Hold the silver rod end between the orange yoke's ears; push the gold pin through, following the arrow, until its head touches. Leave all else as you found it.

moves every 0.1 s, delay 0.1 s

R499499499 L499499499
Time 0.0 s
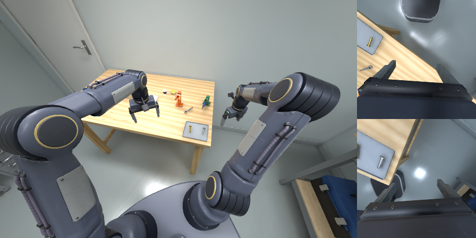C549 R585650368500600500594500534110e573548303 L462626356500600500406500466110e441550282

R494500502500496501500
R486501507501491501460
R475502514502483503460
R464504520502475504460
R455506526502469505460
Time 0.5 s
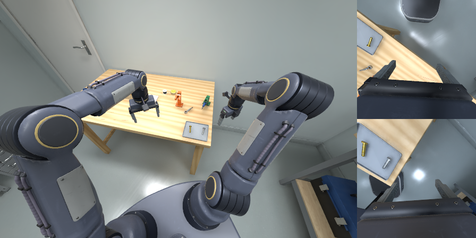C549 R578651372497600501586502550093e573549306 L462626356500600500406500466110e441550282

R450506529503466506460
R448506532503464506473
R449506535503464506500
R451506537503465506500
R453506538504466506500
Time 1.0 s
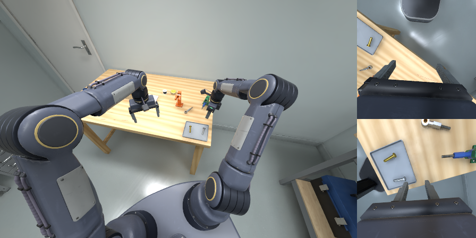C549 R552655390486599499540506592044e571558320 L462626356500600500406500466110e441550282

R455506539504467506500
R456505542503467506500
R460505540503469505500
R463505537503472505500
R471507528502478504500
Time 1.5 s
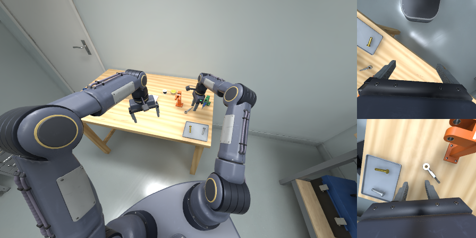C549 R530659411478597493481503598044e563578339 L462626355500600500406500466110e441550281

R480511519502485503500
R491512509502493501500
R496510503
R499506500 L500499498
hold
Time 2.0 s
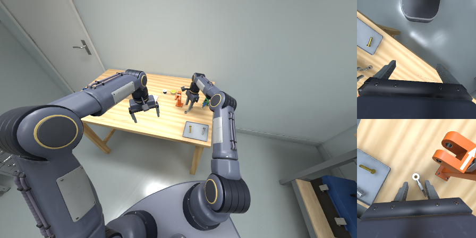C549 R523664418476597490463500593044e553593348 L462626355500600500406500466110e441550281

hold
R500499499500500500500
hold
hold
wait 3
R499498497
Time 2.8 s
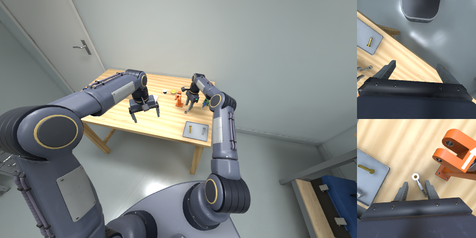C549 R523665418476597490463500593044e553594348 L463626355500600500406500466110e441550281

R499497497
hold
hold
hold
R497510497
R494520495
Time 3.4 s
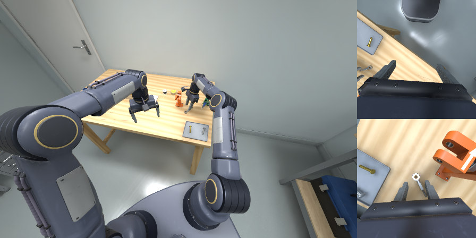C549 R523664418476597490463500593044e553593348 L463626355500600500406500466110e441550281

R492525494
R493522495
R494518496
R496512497
R498506498
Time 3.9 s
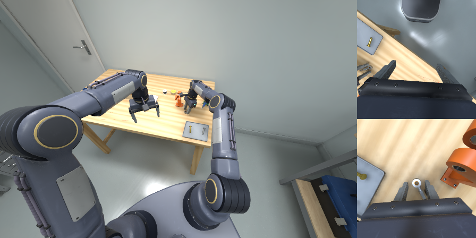C549 R520675416476597490463500593044e553597349 L463626355500600500406500466110e441550281

hold
hold
R499499498500500500460
R499499498500500500460
R499499499500500500460
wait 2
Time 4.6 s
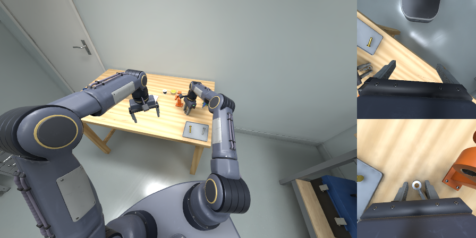C549 R519677416476597490463500593043e553597349 L463626355500600500406500466110e441550281

R500498498500500500471
hold
hold
R499499499
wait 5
R498493498501506500500
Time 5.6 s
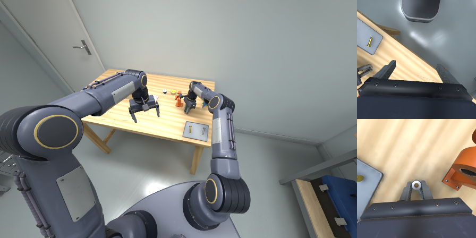C549 R519677416476597490463500593025e553597349 L463626355500600500406500466110e441550281

R496488497501514500500
R493489495500525500500
R490494494500534500500
R488497493500541500500
R488498493500544500500
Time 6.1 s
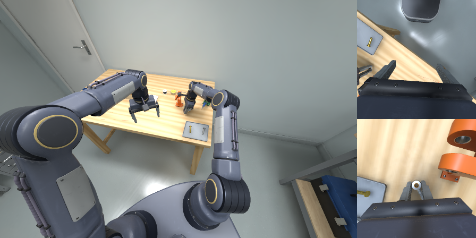C549 R517674415474597499495500600025e555589346 L463626355500600500406500466110e441550281

R488498492500545500500
R488498492500546500500
R489498492500546500500
R490499491500546500500
R490498491500546500500
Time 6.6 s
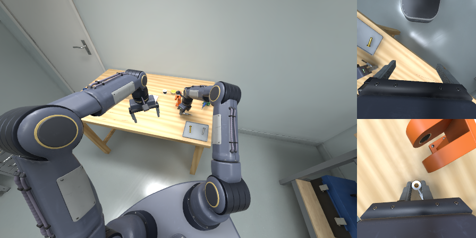C549 R511674411481597518569500572025e546574340 L463626355500600500406500466110e441550282

R490498491500546500500
R490498491500546500500
R491499490500546500500
R490499489500547500500
R491499489500545500500
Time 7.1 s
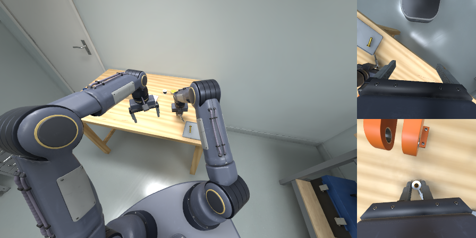C549 R506674407500597526600500497025e524569333 L463626355500600500406500466110e441550282

R491499489500542500500
R492499490500537500500
R493501492500530500500
R495503493500524500500
R497506495500517500500
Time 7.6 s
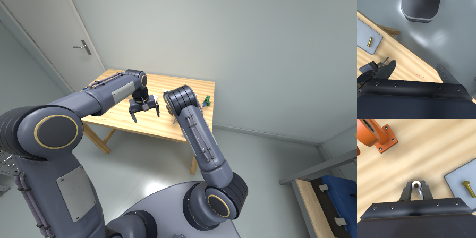C549 R501674403517597519575500433025e506573328 L463626355500600500406500466110e442550282

R498507496500511500515
R499505498
hold
R500499499
hold
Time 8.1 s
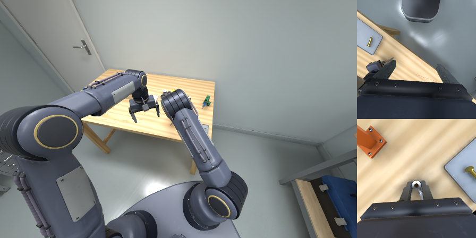C549 R500677401520597516561500421029e503576328 L463626355500600500406500466110e442550282

L500500499
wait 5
R501499500
hold
hold
hold
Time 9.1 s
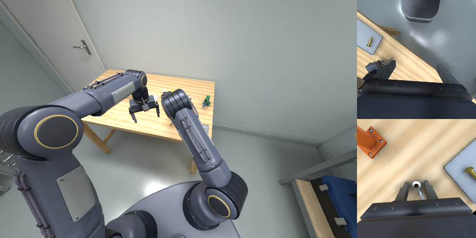C549 R501677401520597516562500421040e503576328 L463626355500600500406500466110e442550282

R500489499 L504503501500494497500
R501479498500499500491 L508508505500487494460
R509472492497492502500 L512513509499478489460
R520472485494483504500 L516517513499470485460
R533477477490473505500 L520521516499465483500
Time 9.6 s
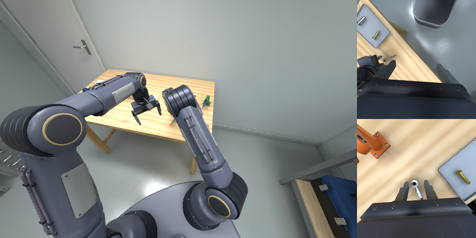C549 R503669400517597515568499426040e506571326 L466630358511599500417509445106e441551284

R542483470487464507500 L522522517499462482460
R543488469486463507500 L521522518499461481460
R540490471487466507500 L520522519499461481466
R529496477490474505500 L519522519499461481500
R521503484493482503500 L519523520499460481500
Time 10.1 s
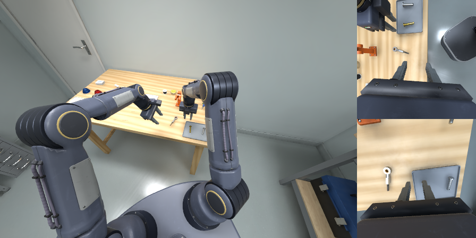C549 R523661386501600499597499478031e533556324 L477642368538591515477525406043e439556289

R509509492496491501500 L518522521499460481500
R503510497 L518522521499461481500
L517521520499461481500
L516521519499461481500
R500499499 L514519518500463483500
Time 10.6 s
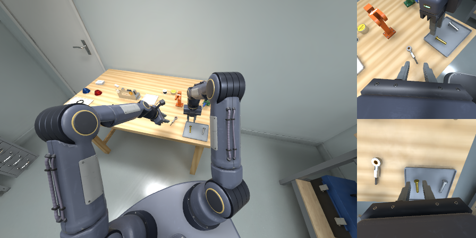C549 R527665383500600494599500489031e539557326 L486654379546577544552517416036e440560294

L512520517500466484500
L509519512500474488500
L505518507500483492500
L503515503500492496500
L501511501
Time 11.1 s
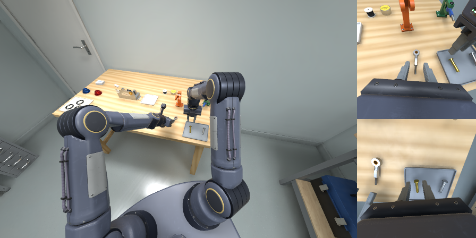C549 R527665383500600494599500489031e539557326 L491664387537568563586500450036e439569301

L501506500
hold
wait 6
L499499498
hold
L499499498
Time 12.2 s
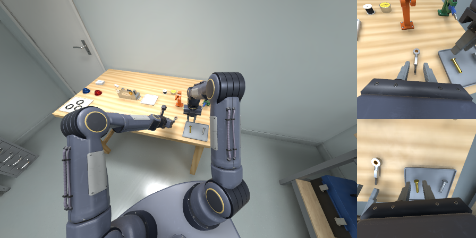C549 R527665383500600494599500489031e539557326 L492667387537568563586500450036e438572303

hold
hold
hold
R499508498 L503507506
R499517498 L507514513
R499522498 L509518515500499500500
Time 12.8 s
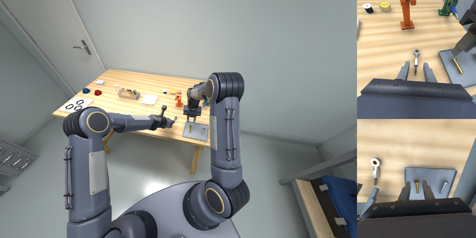C549 R526667383500600494599500489031e539558326 L493669389537568563586500450036e438573304

R499520498 L509516515
R500515497 L507513511
R500511498 L505509508
hold
L500500501
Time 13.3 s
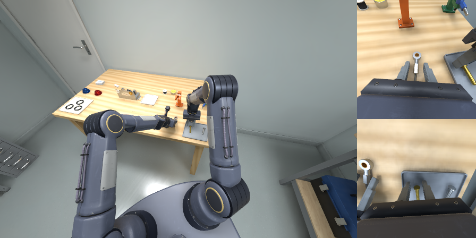C549 R526676382500600494599500489031e537562330 L496676395536568564587500450036e444581309

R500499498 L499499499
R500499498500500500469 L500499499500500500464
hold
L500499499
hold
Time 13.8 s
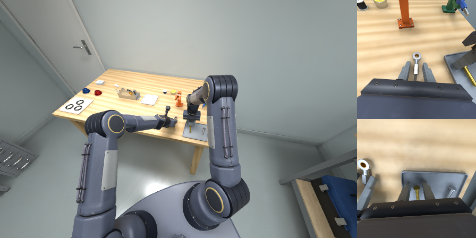C549 R526676382500600494599500489027e537562330 L496676395536568564587500450025e445582309

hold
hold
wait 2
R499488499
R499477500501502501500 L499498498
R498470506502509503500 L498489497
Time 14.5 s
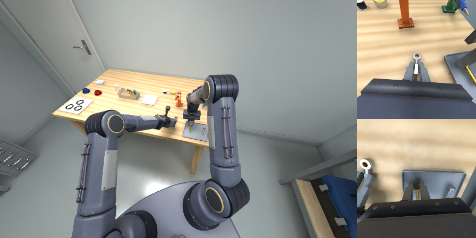C549 R526673382499600494599500489017e537562330 L496676395536568563587500450015e445582309

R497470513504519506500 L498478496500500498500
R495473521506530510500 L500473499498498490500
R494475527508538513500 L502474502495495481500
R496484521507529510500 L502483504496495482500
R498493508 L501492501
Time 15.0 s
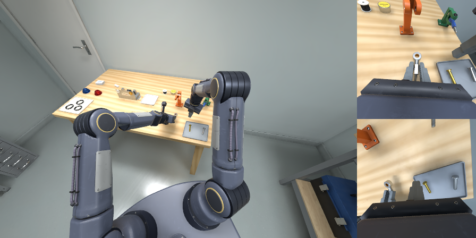C549 R524660392484598508582517446000e542556324 L497666395545564562588483455015e441577307

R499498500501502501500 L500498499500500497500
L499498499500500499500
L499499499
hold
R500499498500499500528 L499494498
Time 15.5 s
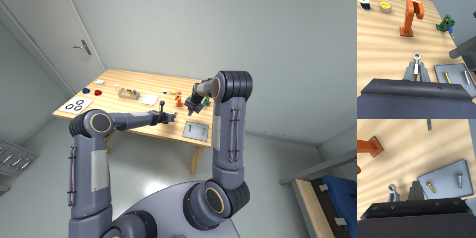C549 R524659393483598510579520442000e542555324 L497665396547563562587478456015e436579307

R500499497499497499500 L498485497
R500499495498493497500 L498478497499499496500
R500500494498490496500 L499477499497497490500
R501500493497488496500 L501481503495495481500
R502500491497485495500 L505487507493493471500
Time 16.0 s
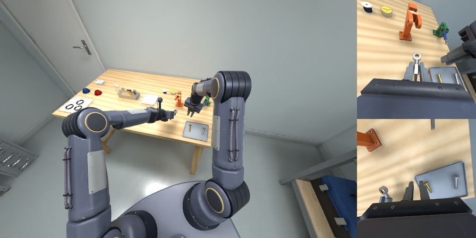C549 R524659391486599506586515451022e542556324 L496657395551560562586469459015e436575305

R502501490496483494500 L506491511491491465500
R501501489496482494500 L505490512491490463500
R502501490496483494500 L505490512491489462500
R502501491496485495500 L503490513491489462500
R501503493497488496500 L503491512492490464500
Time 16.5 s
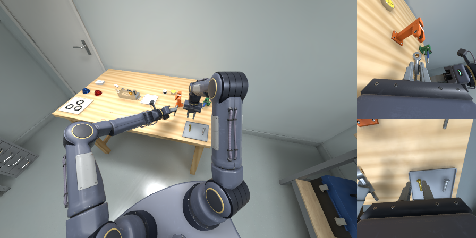C549 R526660387495600496597504478028e540557325 L500652401569532565555418481015e416597308

R501506495498492497500 L502491511492491466500
R500508496499496498500 L501492509493492471500
R500509498 L501494508495494477500
R500508499 L501496505497496484500
R501505499 L501496503498497489500
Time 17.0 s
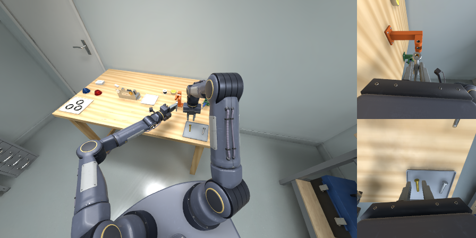C549 R526664385500600493599499488028e539558327 L501649407569504572508400498015e409628307

R500502499 L500497500499498494500e502517498
hold
L500499498500500499500
hold
hold
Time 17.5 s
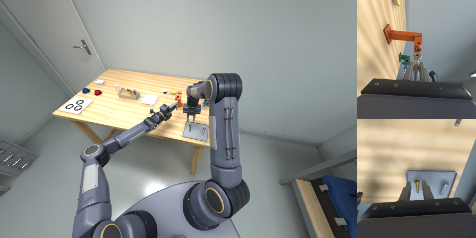C549 R526665385500600493599500488028e539559328 L500648408568500574500400500015e410636306

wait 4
L501498498
hold
L501498498
hold
hold
R500508498500499500500
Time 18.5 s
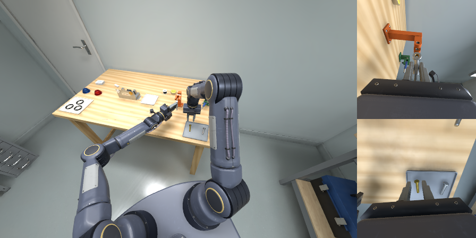C549 R526665385500600493599500488028e539559328 L501648408568500574500400500015e410636306

R500516497501499500500
R500520496
R499518497
R499515498
R500511498
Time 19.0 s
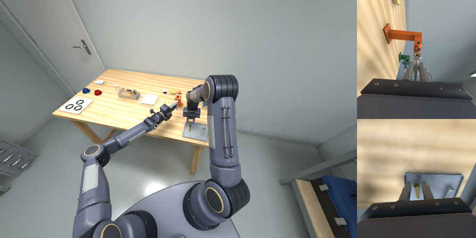C549 R526674385500600494599500489028e538562330 L501648408568500574500400500015e410636306

R500505498
hold
hold
R500499499500499500472
hold
hold
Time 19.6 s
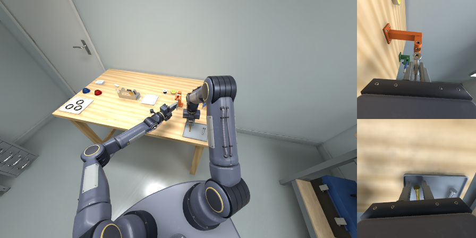C549 R526676384500600494599500489028e537563331 L501648408568500574500400500015e410636306

hold
hold
hold
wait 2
R500488499
R499476500501502501500
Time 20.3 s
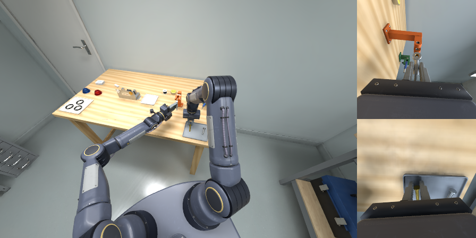C549 R526676384500600494599500489016e537563331 L501648408568500574500400500015e410636306

R498466506502510503500
R497464512504519506500
R496463520506529510500
R495464524508537513500
R495467527509542514500
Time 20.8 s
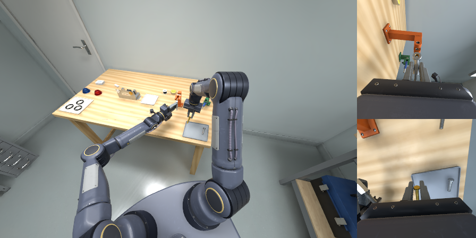C549 R525659391488599503590512459016e541557325 L501648408568500574500400500015e410636306

R495469529510543515500
R495475529510542515500
R497480528509541514500
R497485528509541514500
R498488526508538513500
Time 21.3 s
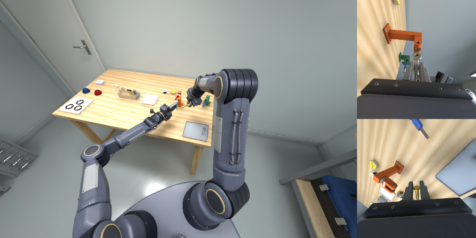C549 R523646406477591533531539414016e542552319 L501648408568500574500400500015e410636306

R499491521507532511500
R499493516506525508500
R500496510504517505500
R500497506503511503500
R500497503502505502500
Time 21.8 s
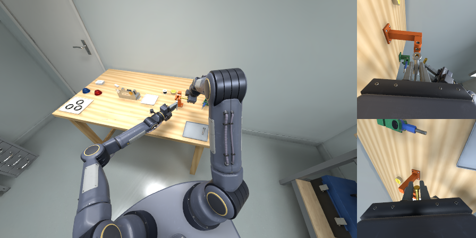C549 R523642416483584552483549415016e535551318 L501648408568500574500400500015e410636306

hold
R500499499500500500500
hold
hold
hold
hold
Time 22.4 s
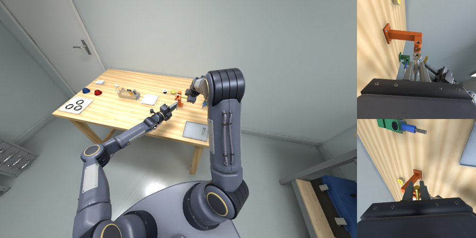C549 R522642416484583553480550416016e534552318 L501648408568500574500400500015e410636306

R500500499500500499500 L501499503
R500501499500501497500 L502499507501500500500
R500502500499502496500 L503498508
R500503500499502495500 L503498506
R501503501499502494500 L502499503500502500500
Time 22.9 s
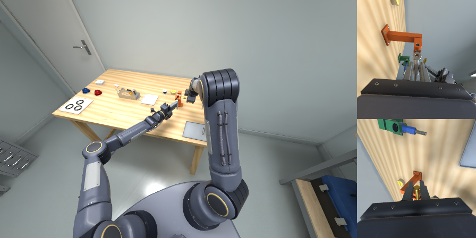C549 R523643417488584553481550416016e531552318 L502648411568499574500400499015e412632308

R501503501499502494500 L500500501500504500500
R501504501499502496500 L498498501501509500500
R501505502500501497500 L496498502501514500500
R502506503500501498500 L496497503500515500500
R501507504 L496499504499514500500
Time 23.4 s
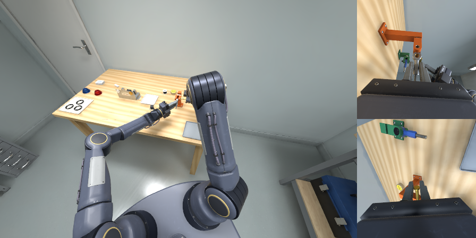C549 R523646418497586552482550415016e524555320 L501648413578499562500400498015e418620312

R501507503 L499499507499508500500
R501505502 L501499509500503500500
R500502501 L502498508
R500501500 L502499505
L501499503
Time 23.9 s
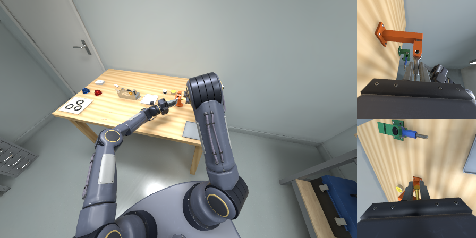C549 R524649420497586551482550415016e523557322 L501648417584499554500400499015e429618315

hold
hold
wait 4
R498499500
R497499500
R495499500
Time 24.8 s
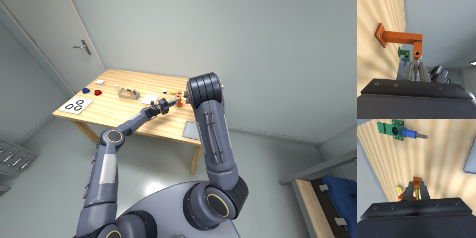C549 R524649420497586551482550415016e523558322 L501648418584499554500400499015e430619316

R494499500
R493499501
R492499501
R491498501
R491498500
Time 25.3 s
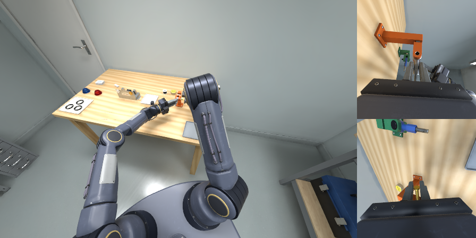C549 R521650421497586551482550415016e521559323 L501648418584499554500400499015e430619316

R491498501
R490499501
R490499501
R490499501
R489499501500500500500
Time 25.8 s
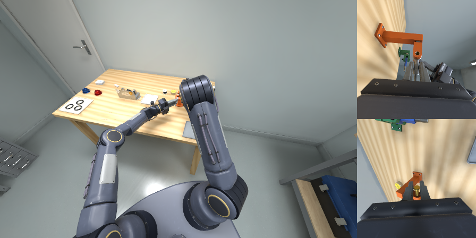C549 R516649422498586551482550415016e518560323 L501648418584499554500400499015e430619316

R487499502
R488499502
R490499501
R492499501
R494499500
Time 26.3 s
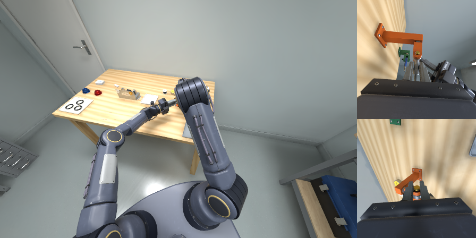C549 R511649423498586551482550415016e514562323 L501648418584499554500400499015e430619316

R496499500
hold
hold
R497499500500499500516 L500498498500500500517
hold
hold
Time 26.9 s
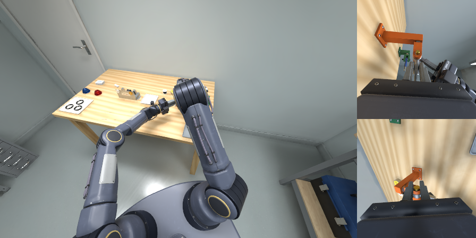C549 R511649423498586551482549415016e513563323 L501648418584500555500400500015e430619316

R496499500501500501500
hold
R497498501
R499497500 L499502499500500500540
R501494498 L498504498500500500540
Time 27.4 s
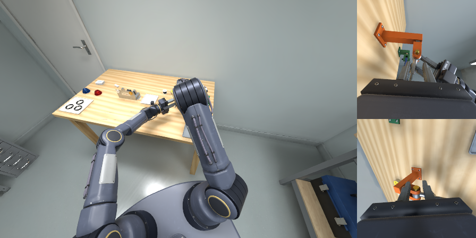C549 R510650423498586551481549415032e513563323 L501648418584500554500400500039e430619316

R504492496 L499506497500500500540
R507491493 L498505497501500500539
R508490491 L495504499
R508487490 L488502501500500500500
R509484487 L482499499
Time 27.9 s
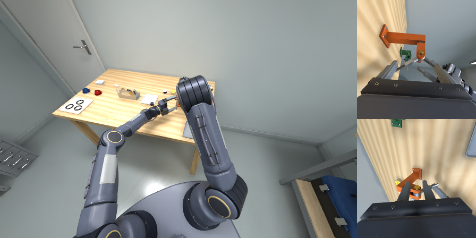C549 R513646420497586551482550415032e516559321 L500651417584499554500400499100e430621316

R510480485 L480495495
R510478484 L477490488
R509480485 L474486481
R508483488 L472484478
R506486490 L476486479
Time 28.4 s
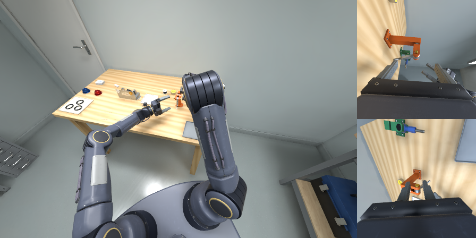C549 R518636413497586551482550415032e520551313 L488647413584499555500400499100e420616313

R506489492 L481489483
R504493494 L489493488
R502496497 L494495494
hold
L500499498
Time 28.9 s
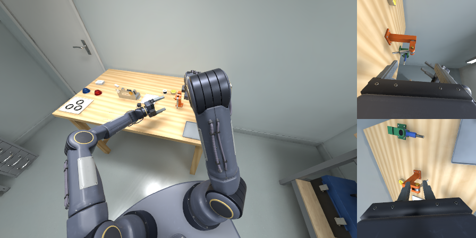C549 R520632411498586551482550415032e522548309 L480643407584500555500400499100e409609307

hold
hold
hold
hold
hold
